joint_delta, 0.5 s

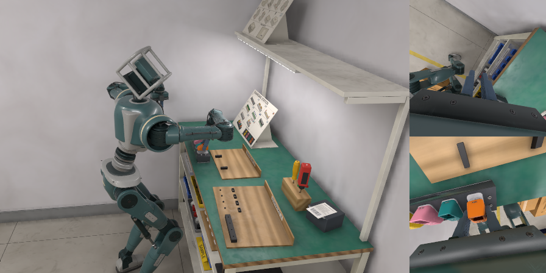R joints 91 21 -96 92 -72 85 -92, 405 -24 86, -28 9 -96, -32 -95 0, 34. L joints 140 96 -121 126 -82 107 -59, 300 399 181, 0 0 -100, 100 -3 0, 16. Torso joints 339. Base. Camera -507 -1593 997, 46 78 -42, 87 -48 5

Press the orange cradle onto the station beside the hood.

R488499493498489490497466 B500500500
